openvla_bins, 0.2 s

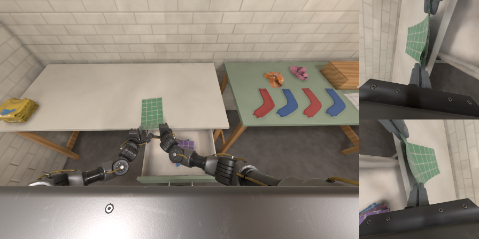R -119 44 853, -32 -37 87, -2 -92 -39, 2. L -248 59 849, 4 -52 85, 3 85 52, 2. Base. Head 0 57. Camera 1594, 0 -54 -84

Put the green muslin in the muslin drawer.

131 126 123 130 128 128 0 131 126 123 128 128 128 9 128 128 128 128 128
